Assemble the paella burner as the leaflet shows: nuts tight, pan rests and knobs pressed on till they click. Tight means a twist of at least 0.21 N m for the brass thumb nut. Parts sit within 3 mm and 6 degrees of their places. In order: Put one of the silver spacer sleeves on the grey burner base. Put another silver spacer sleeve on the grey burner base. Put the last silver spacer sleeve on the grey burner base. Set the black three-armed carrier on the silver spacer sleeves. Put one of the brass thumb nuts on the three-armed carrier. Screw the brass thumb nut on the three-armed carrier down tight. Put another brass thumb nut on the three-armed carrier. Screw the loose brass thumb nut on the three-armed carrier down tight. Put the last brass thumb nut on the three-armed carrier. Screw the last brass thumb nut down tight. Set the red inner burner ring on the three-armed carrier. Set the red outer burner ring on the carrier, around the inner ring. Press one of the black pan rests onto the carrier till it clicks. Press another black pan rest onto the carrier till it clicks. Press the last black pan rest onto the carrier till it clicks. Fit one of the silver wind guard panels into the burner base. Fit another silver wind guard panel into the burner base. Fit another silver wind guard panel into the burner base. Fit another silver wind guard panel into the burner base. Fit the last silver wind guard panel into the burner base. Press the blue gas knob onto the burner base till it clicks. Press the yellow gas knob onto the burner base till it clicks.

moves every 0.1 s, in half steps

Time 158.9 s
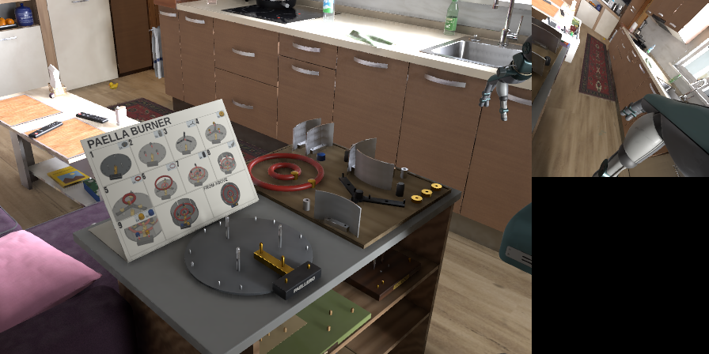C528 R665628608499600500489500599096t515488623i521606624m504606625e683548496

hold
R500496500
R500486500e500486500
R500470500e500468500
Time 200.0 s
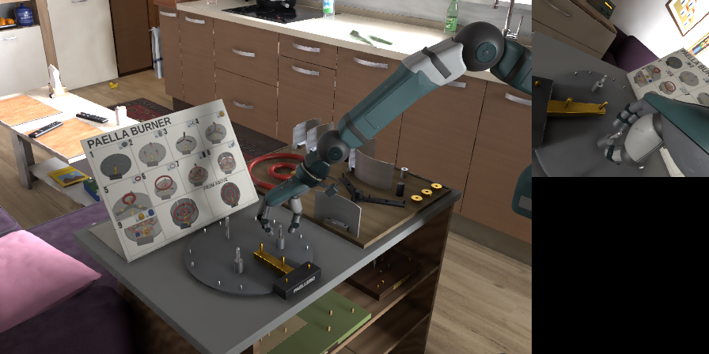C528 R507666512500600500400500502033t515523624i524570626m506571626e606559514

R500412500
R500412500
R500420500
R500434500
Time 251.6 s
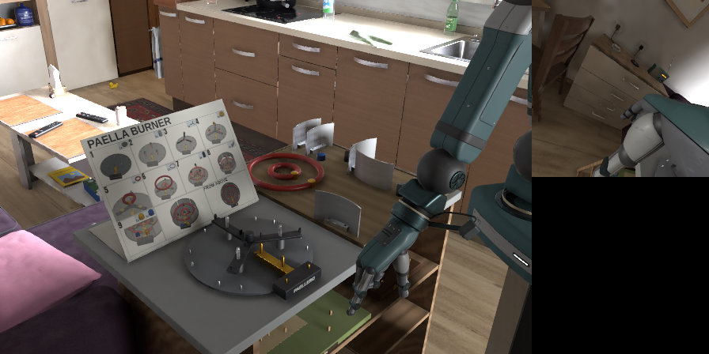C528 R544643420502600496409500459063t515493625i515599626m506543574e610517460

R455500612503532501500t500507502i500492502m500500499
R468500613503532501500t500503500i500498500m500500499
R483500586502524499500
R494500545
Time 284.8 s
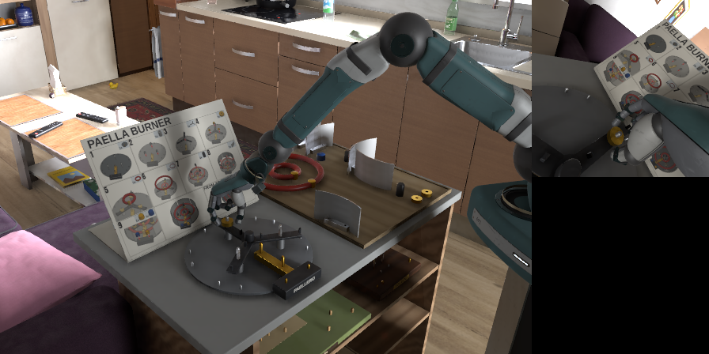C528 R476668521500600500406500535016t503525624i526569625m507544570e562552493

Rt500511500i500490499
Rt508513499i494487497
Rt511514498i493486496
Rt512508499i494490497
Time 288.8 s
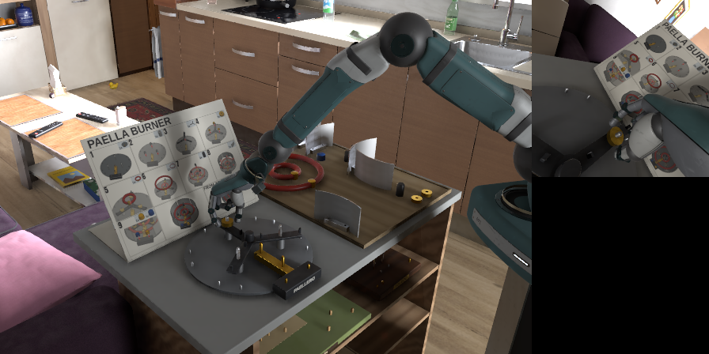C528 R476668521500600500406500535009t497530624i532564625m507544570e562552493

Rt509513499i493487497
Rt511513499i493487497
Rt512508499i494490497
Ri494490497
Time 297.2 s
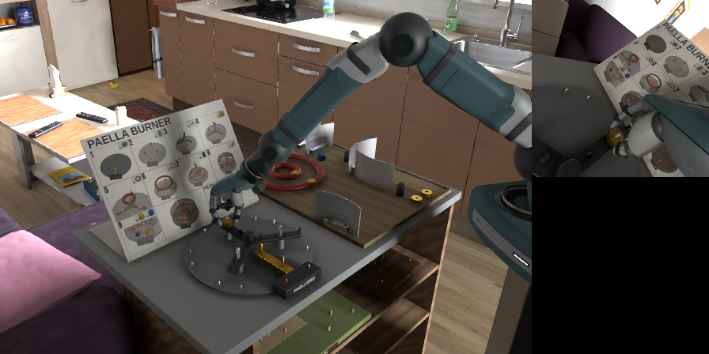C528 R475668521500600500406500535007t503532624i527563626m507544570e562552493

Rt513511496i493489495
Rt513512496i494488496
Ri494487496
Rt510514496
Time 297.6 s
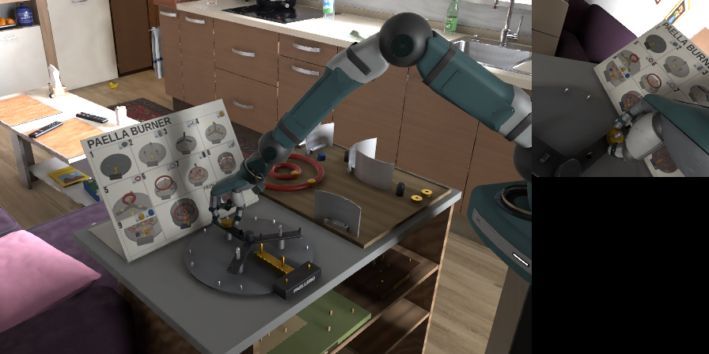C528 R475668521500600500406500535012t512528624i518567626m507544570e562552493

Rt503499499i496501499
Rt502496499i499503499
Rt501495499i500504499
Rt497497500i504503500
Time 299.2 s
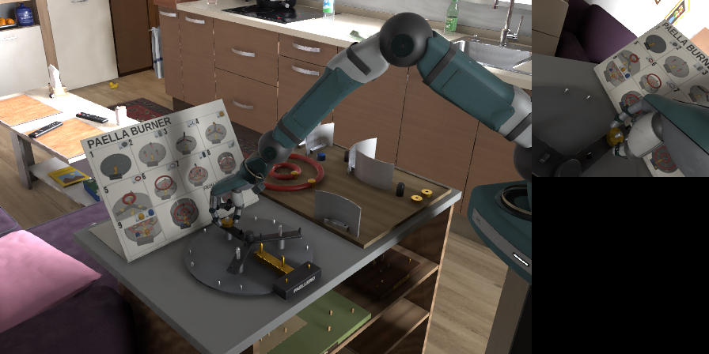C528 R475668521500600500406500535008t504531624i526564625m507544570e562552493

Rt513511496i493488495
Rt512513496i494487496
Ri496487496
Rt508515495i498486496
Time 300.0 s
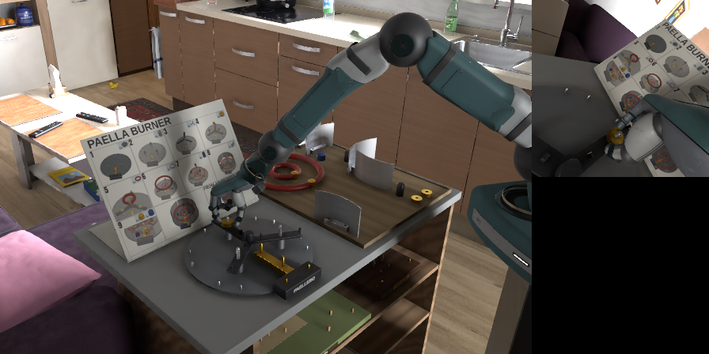C528 R476668521500600500406500535018t515524624i515571625m507544570e562552493

Rt486503500i513497500
Rt484507500i515493500
Rt489508500i510492500
Rt499510499i502491499
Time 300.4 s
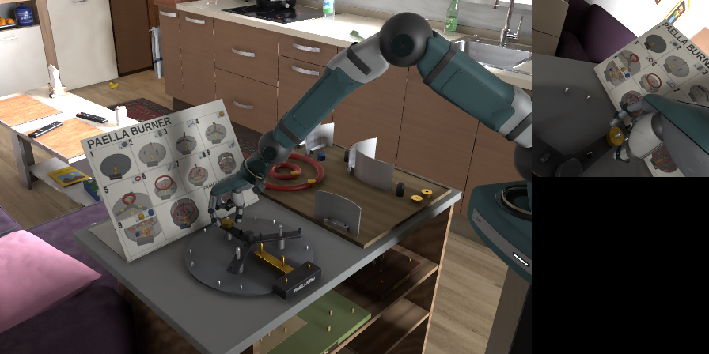C528 R476668521500600500406500535013t499527624i530567625m507544570e562552493

Rt508513499i495488497
Rt511514498i492486496
Rt512508499i494490497
Ri494490497
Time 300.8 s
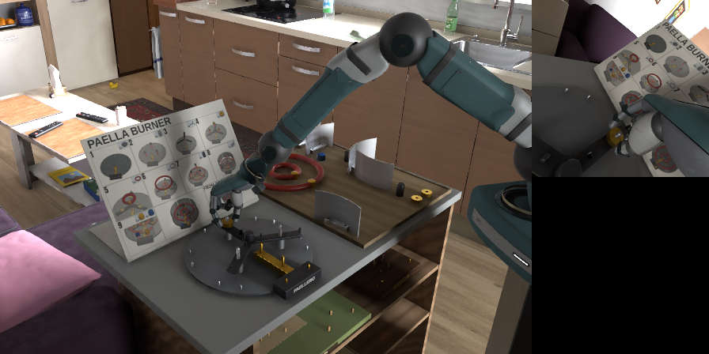C528 R476668521500600500406500535003t500535624i529561625m507544570e562552493

Rt512508498i494490496
Rt512509498i493490496
Rt513510497i493490496
Rt513511496i493489495
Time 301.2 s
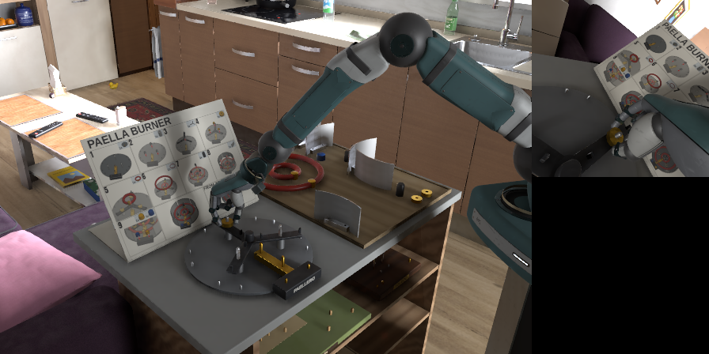C528 R475668521500600500406500535009t505531624i524565626m507544570e562552493

Rt513512495i494488495
Ri495487496
Rt509514496
Rt503499500i498501500
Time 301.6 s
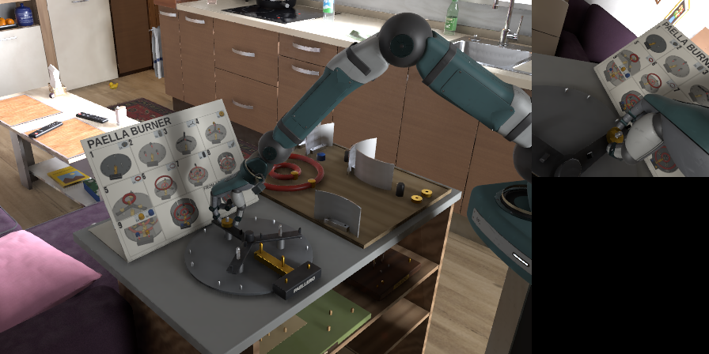C528 R475668521500600500406500535013t513528624i516567625m507544570e562552493

Rt501496500i499504500
Rt500495500i500504500
R500500500t496497500i505502500
Rt489501500i511499500
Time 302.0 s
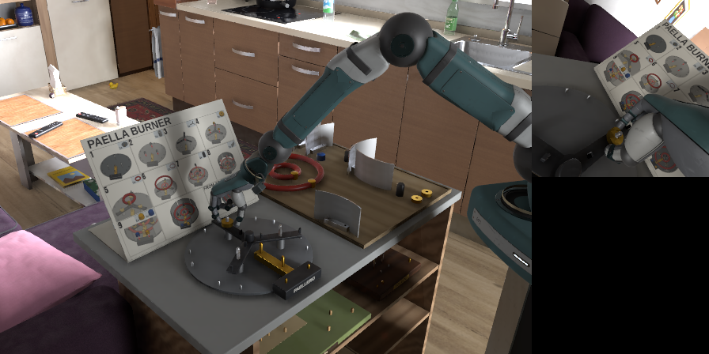C528 R476668521500600500406500535019t514524624i516571625m507544570e562552493

Rt484506500i515494500
Rt486508500i513492500
Rt494509499i505491499
Rt504512499i497489498
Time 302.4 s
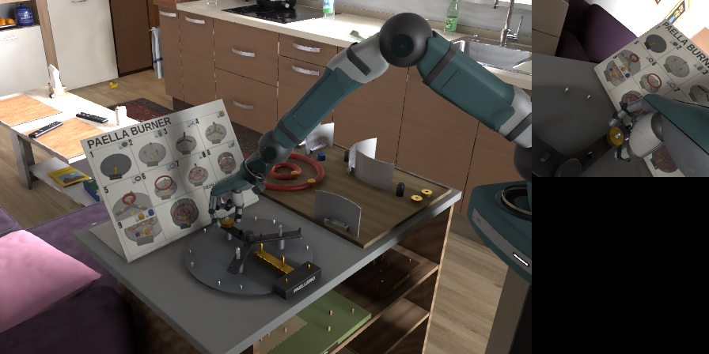C528 R476668521500600500406500535008t497531624i532564625m507544570e562552493

Rt510514498i493487496
Rt512509500
Ri494490497
Rt512507499i493490497
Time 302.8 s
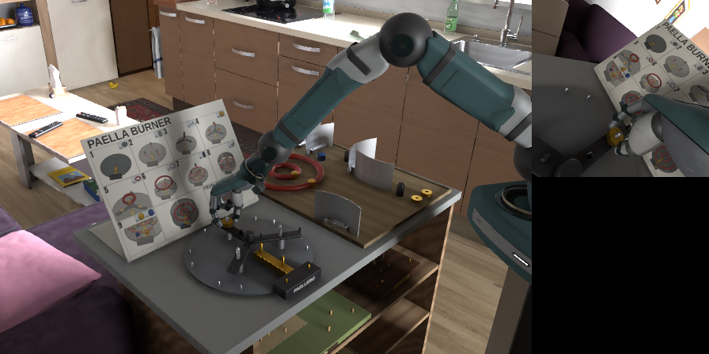C528 R475668521500600500406500535004t501534624i530561625m507544570e562552493

Rt512508498i493490496
Rt513509497i493490496
Rt513511496i493489495
Rt513512496i493488496
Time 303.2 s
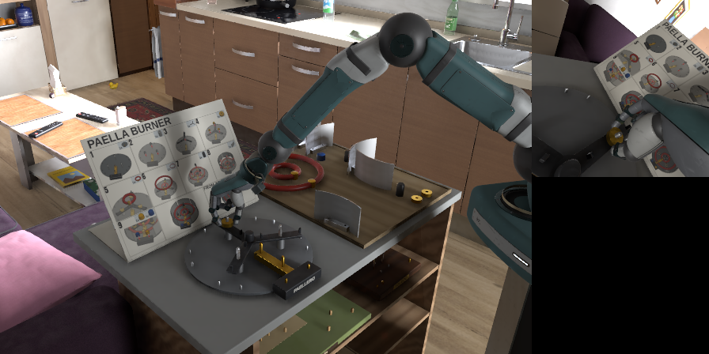C528 R475668521500600500406500535010t507530624i523565626m507544570e562552493

Rt511513496i494487496
Rt510514496
Rt504499499i497500499
Rt502497499i499503499
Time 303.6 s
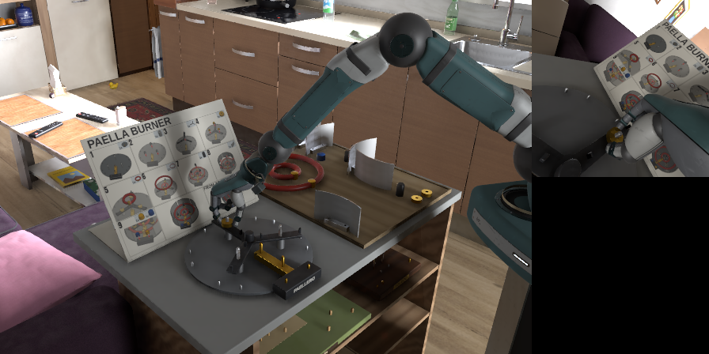C528 R475668521500600500406500535013t515528624i515567625m507544570e562552493

Rt500495500i499505500
Rt497496500i502503500
Rt491499500i508500500
Rt486504500i514496500
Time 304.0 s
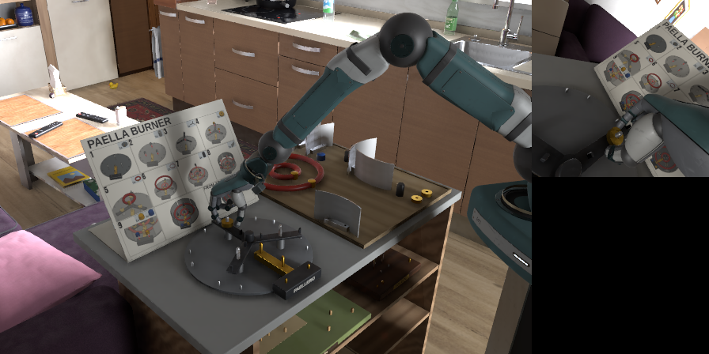C528 R476668521500600500406500535020t511523624i518571625m507544570e562552493

Rt485508500i515493500
Rt491509500i509492500
Rt500511500i500490499
Rt508513499i494487497
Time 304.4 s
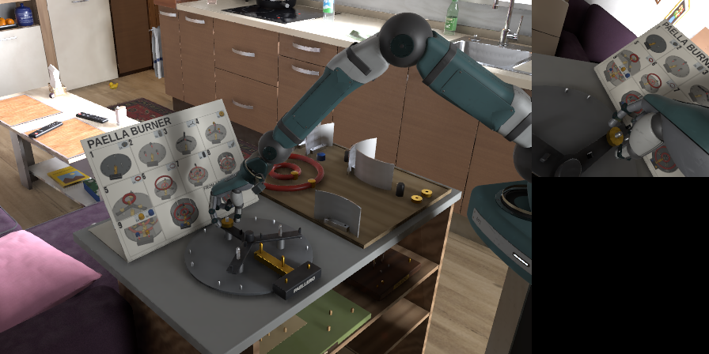C528 R476668521500600500406500535005t498533624i531562625m507544570e562552493

Rt511513498i493486496
Rt512508499i494490497
hold
Rt512508498i493490496
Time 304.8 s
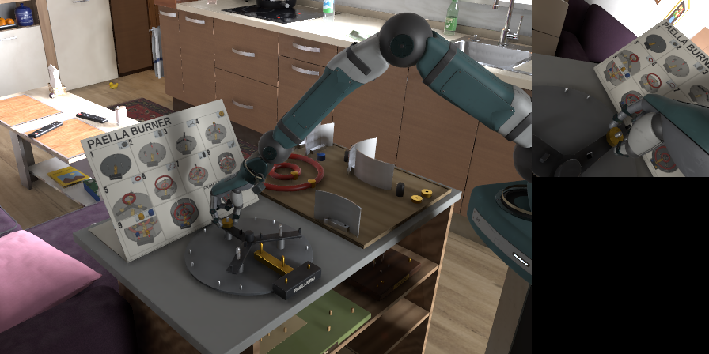C528 R475668521500600500406500535004t502534624i529561625m507544570e562552493

Rt513509497i493490495
Rt513510496i492490495
Rt514511496i493489495
Rt513512496i494488496
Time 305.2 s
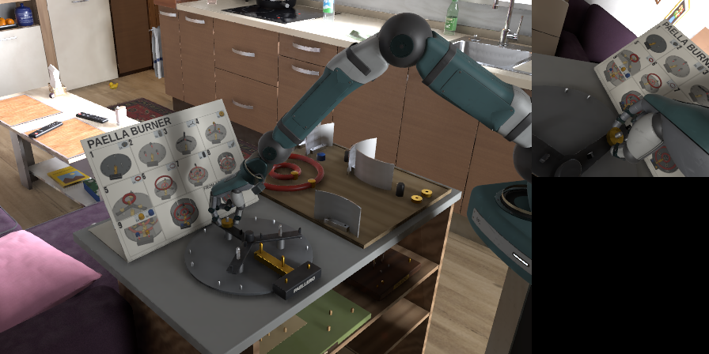C528 R475668521500600500406500535011t508529624i522566625m507544570e562552493

Rt511514496i495487496
hold
Rt503498500i498502500
Rt501495499i499504500
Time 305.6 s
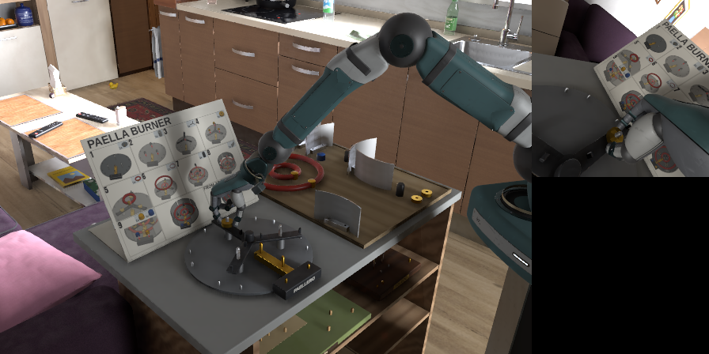C528 R475668521500600500406500535013t514528624i515568625m507544570e562552493

Rt500495500i501504500
Rt494498500i506502500
Rt488502500i513498500
Rt484507500i515494500
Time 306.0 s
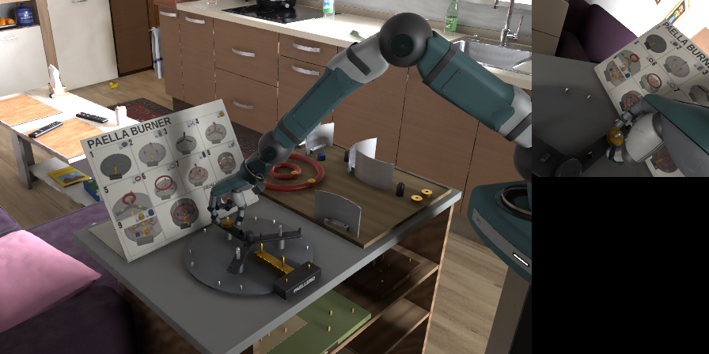C528 R476668521500600500406500535019t509524624i521571625m507544570e562552493

Rt488508500i511492500
Rt496510499i503491499
Rt505512499i496488498
Rt511514498i493486496
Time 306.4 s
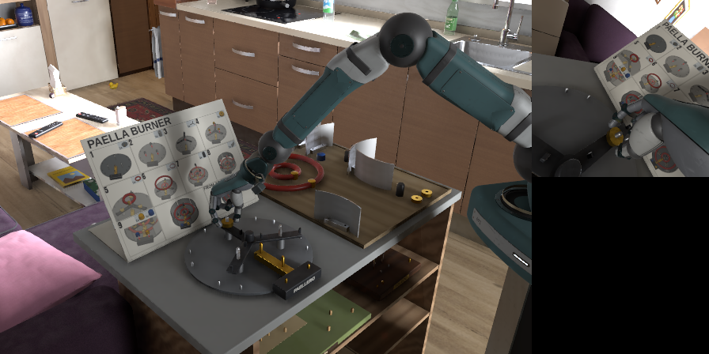C528 R475668521500600500406500535003t499534624i531561625m507544570e562552493

Rt512508500i494490497
Ri494490497
Rt512508499i493490497
Rt512509498i493490496
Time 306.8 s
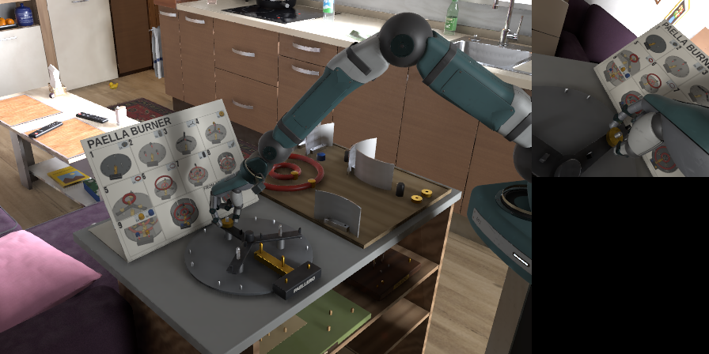C528 R475668521500600500406500535005t502533624i528562626m507544570e562552493

Rt513509496i493490495
Rt513511496i493489495
Rt513512496i494488496
Rt511513496i495487496
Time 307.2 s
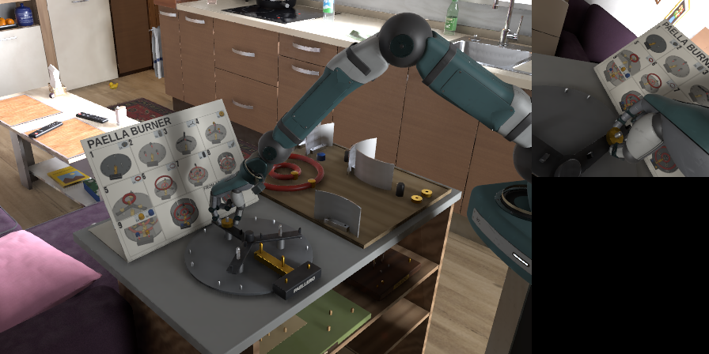C528 R475668521500600500406500535011t510529624i520566625m507544570e562552493

Rt510514495i497486496
Rt504499500i497501500
Rt502496500i499504500
Rt500495500i499505500
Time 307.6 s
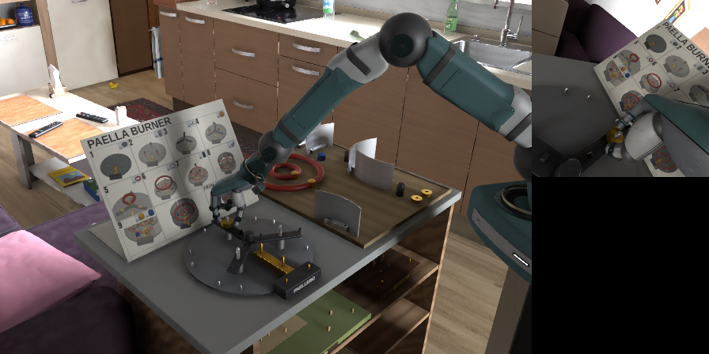C528 R476668521500600500406500535015t515526624i515569626m507544570e562552493

Rt496497500i503503500
Rt490500500i510499500
Rt485505500i515495500
Rt485508499i514492499
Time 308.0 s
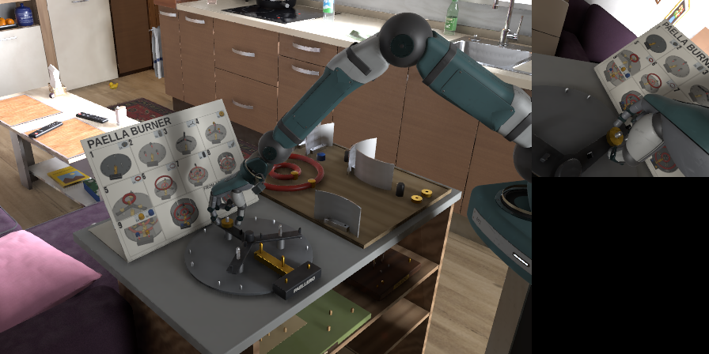C528 R476668521500600500406500535017t506525624i525570626m507544570e562552493

Rt492509499i507492499
Rt502511499i499490498
Rt509513499i493487497
Rt511513499i493487497
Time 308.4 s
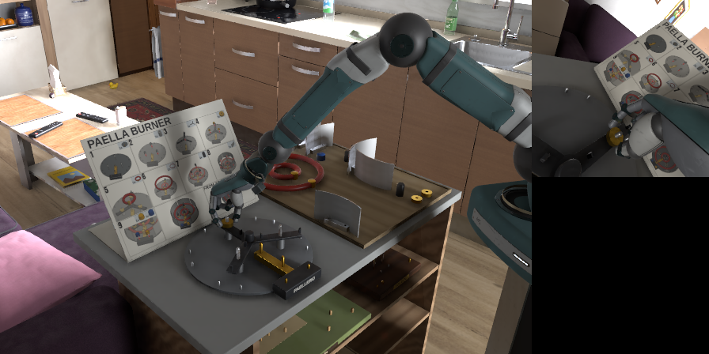C528 R475668521500600500406500535003t499534623i531561624m507544570e562552493

Rt512508499i494490497
Ri494490497
Rt512508498i493490496
Rt513509498i493490496
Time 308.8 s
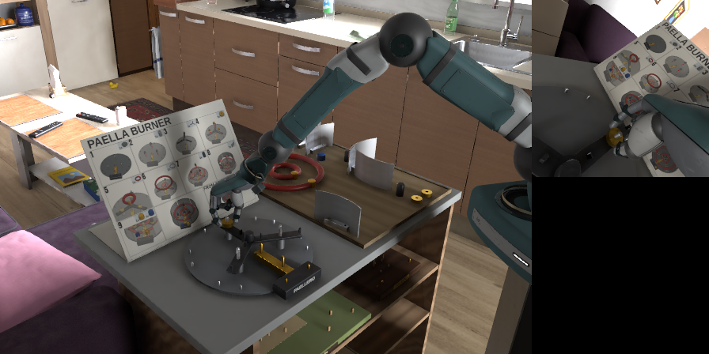C528 R475668521500600500406500535006t502532624i527562626m507544570e562552493

Rt514510497i493490496
Rt514511496i493489495
Ri494488495
Rt511514496i495486496
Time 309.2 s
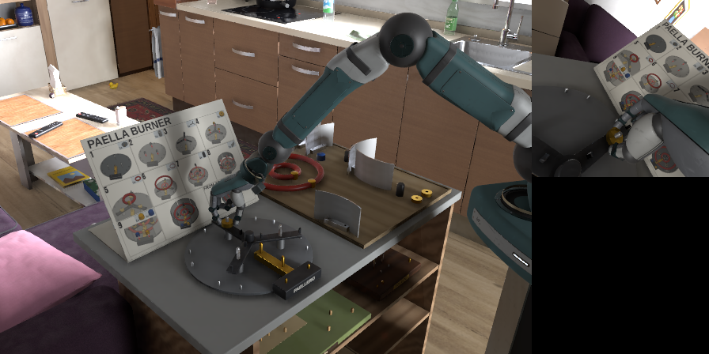C528 R475668521500600500406500535012t510528624i519567625m507544570e562552493

Ri498486496
Rt503497500i498502500
Rt501495500i500505500
Rt498495500i502504500
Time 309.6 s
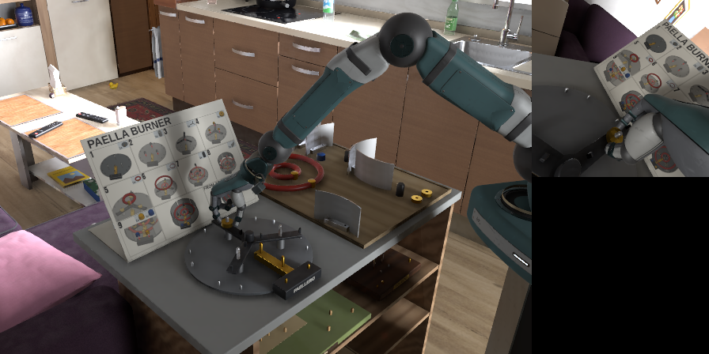C528 R476668521500600500406500535016t515526624i515570625m507544570e562552493

Rt492498500i507501500
Rt486503500i513497500
Rt484507500i515493500
Rt489509499i510492499
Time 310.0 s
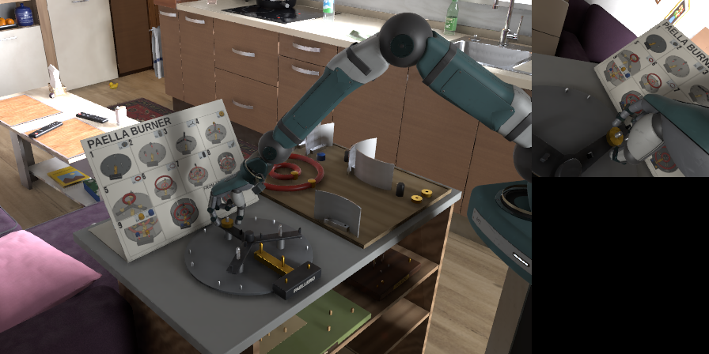C528 R476668521500600500406500535015t502526625i528568625m507544570e562552493

Rt498510499i502491499
Rt507513499i495488498
Rt511514498i493486496
Rt512508499i494490497
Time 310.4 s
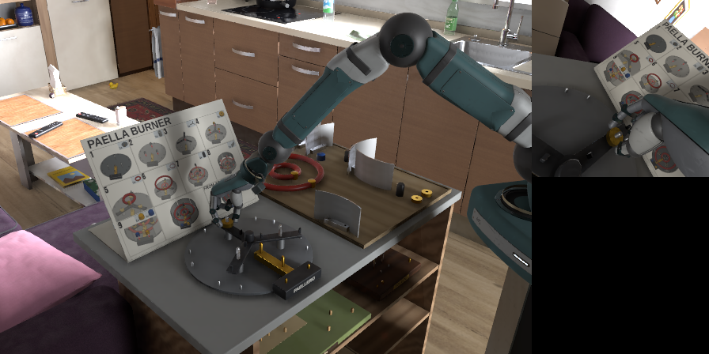C528 R475668521500600500406500535002t500535624i530560625m507544570e562552493

Ri494490497
Rt512507498i493490496
Rt512509498i493490496
Rt513510497i493490495
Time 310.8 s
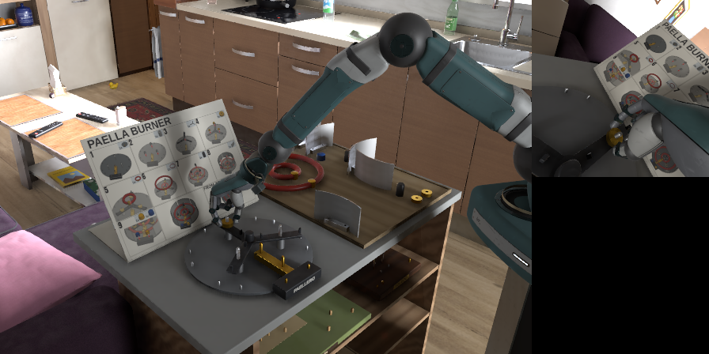C528 R475668521500600500406500535007t503532624i526563625m507544570e562552493

Rt513511496i493489495
Rt513512496i493488496
Rt512513496
Ri497486496
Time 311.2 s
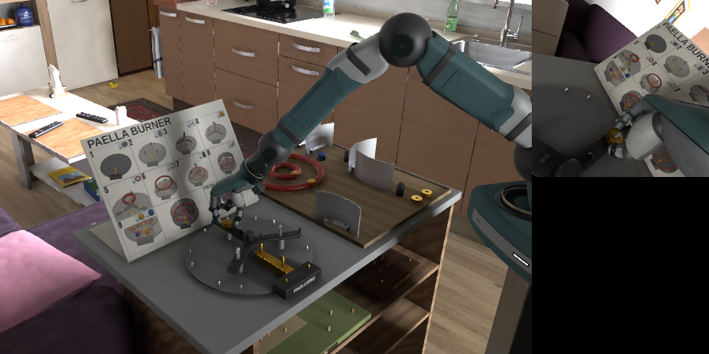C528 R475668521500600500406500535012t512528624i517567625m507544570e562552493

Rt503499500i497501500
Rt501496500i499504500
Rt500495500i500504500
Rt496497500i505502500
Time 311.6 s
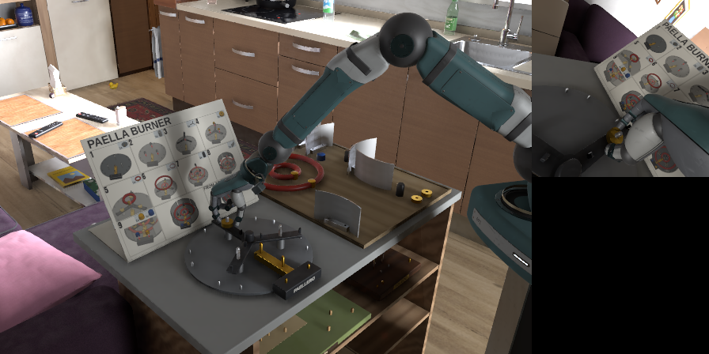C528 R476668521500600500406500535018t515525624i515570625m507544570e562552493

Rt489501500i511499500
Rt484506500i515495500
Rt486508499i513493499
Rt495509499i506491499
